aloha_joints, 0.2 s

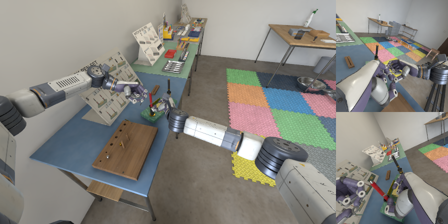R joints 65 8 -86 81 1 -45 147, 644 187 888, 29 85 -44, 94 -33 0, 15, tips 17 25 106, 17 68 108, 7 43 74, -10 40 66, -22 39 59. L joints 80 57 -88 73 145 -59 -15, 591 234 942, -39 -68 -63, -87 49 1, 1, tips 17 -34 106, 19 -56 109, 7 -44 67, -10 -42 59, -22 -40 54. Torso joints 631. Head 12 44. Camera 130 17 1347, 71 15 -69, 20 -98 0
[1.395, 0.988, -1.532, 1.279, 2.539, -1.037, -0.269, 0.01, 0.017, -0.034, 0.106, 0.019, -0.056, 0.109, 0.007, -0.044, 0.067, -0.010, -0.042, 0.059, -0.022, -0.040, 0.054, 1.129, 0.133, -1.501, 1.416, 0.022, -0.782, 2.565, 0.16, 0.017, 0.025, 0.106, 0.017, 0.068, 0.108, 0.007, 0.043, 0.074, -0.010, 0.040, 0.066, -0.022, 0.039, 0.059, 0.631, 0.206, 0.763]

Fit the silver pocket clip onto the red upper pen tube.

[1.301, 1.025, -1.433, 1.315, 2.548, -0.938, -0.180, 0.01, 0.018, -0.037, 0.105, 0.019, -0.053, 0.107, 0.007, -0.045, 0.067, -0.010, -0.041, 0.059, -0.021, -0.040, 0.054, 1.128, 0.132, -1.501, 1.415, 0.020, -0.781, 2.565, 0.17, 0.017, 0.025, 0.106, 0.017, 0.068, 0.108, 0.007, 0.043, 0.074, -0.010, 0.041, 0.066, -0.021, 0.040, 0.059, 0.632, 0.205, 0.763]
